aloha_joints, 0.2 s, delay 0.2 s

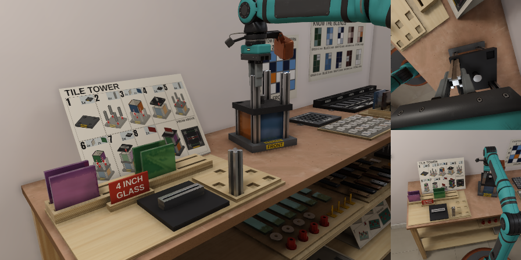R joints -7 0 87 0 93 104, 650 71 233, 0 0 -100, 99 -11 0, 24. Base. Camera -189 708 371, 87 -42 -27, -45 -89 -5
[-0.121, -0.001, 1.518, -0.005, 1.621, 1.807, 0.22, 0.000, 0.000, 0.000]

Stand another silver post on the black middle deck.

[-0.119, -0.001, 1.525, -0.001, 1.614, 1.804, 0.34, 0.000, 0.000, 0.000]
